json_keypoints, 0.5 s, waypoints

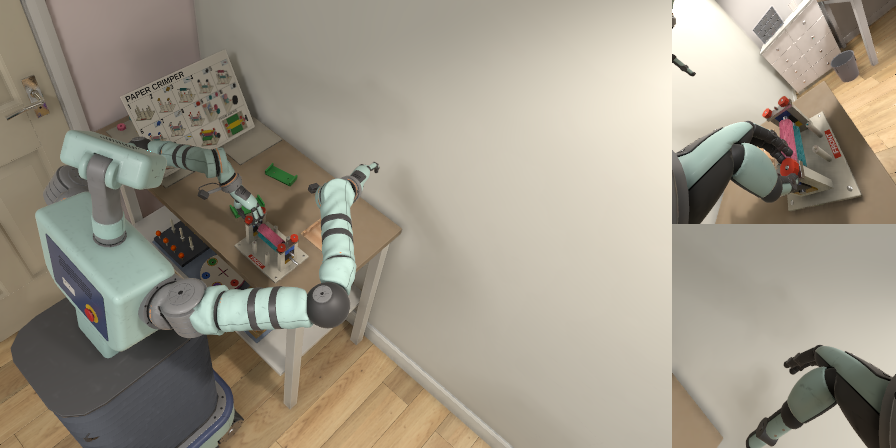R 647 -238 314, 47 7 -88, 87 13 48, 81, tips 13 -10 103, 18 89 104, 3 90 105. L 442 -1 122, 0 0 -100, -39 92 0, 22, tips 10 -27 102, 20 -61 105, 5 -61 105. Base. Camera -184 -788 1363, 50 38 -78, 68 -73 9
{"right": {"points": [589.9, -246.8, 418.9, 603.1, -245.1, 289.4, 690.4, -231.7, 337.7], "thumb": [12.6, -10.4, 103.3], "index": [17.8, 89.0, 104.3], "middle": [3.4, 89.6, 105.3]}, "left": {"points": [441.8, -0.9, 242.2, 433.6, 17.8, 122.2, 449.8, -20.7, 122.3], "thumb": [9.8, -26.8, 102.4], "index": [19.9, -61.1, 105.2], "middle": [5.4, -61.3, 105.5]}, "base": [0.0, 0.0, 0.000]}

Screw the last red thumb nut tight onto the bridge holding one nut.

{"right": {"points": [591.0, -247.5, 418.2, 604.1, -246.0, 288.7, 691.4, -232.6, 336.9]}, "left": {"points": [444.4, -3.1, 243.1, 429.6, 12.0, 123.1, 460.1, -17.7, 123.1], "thumb": [7.1, -24.9, 102.1], "index": [19.9, -61.2, 105.2], "middle": [5.3, -60.7, 105.4]}, "base": [-0.1, 0.0, 0.000]}
